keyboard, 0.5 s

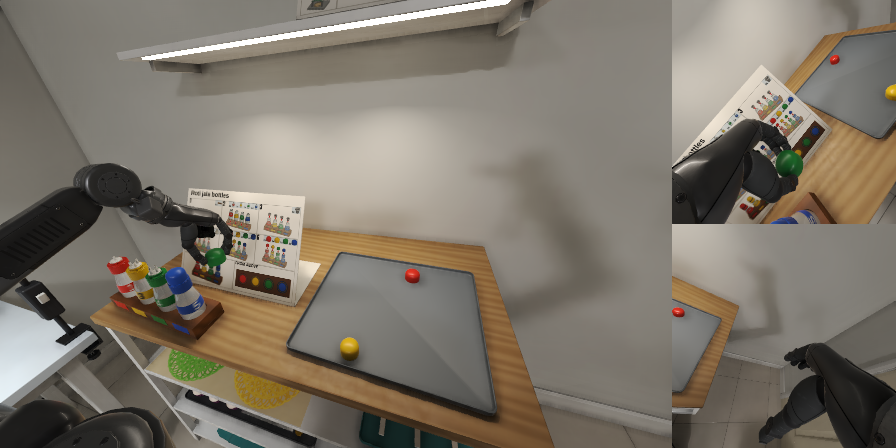R 375 104 114, 0 100 0, 64 0 77, 96, tips 15 -12 123, 21 106 124, 4 106 125, -13 107 122, -28 104 102. L -296 303 443, 1 100 0, -63 0 -78, 33, tips 15 -23 124, 24 -71 125, 6 -71 125, -10 -43 56, -22 -42 51. Base. Camera 512, -3 49 87, 100 7 0

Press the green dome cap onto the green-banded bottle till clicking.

L> a115 r26 w15 e4 x15
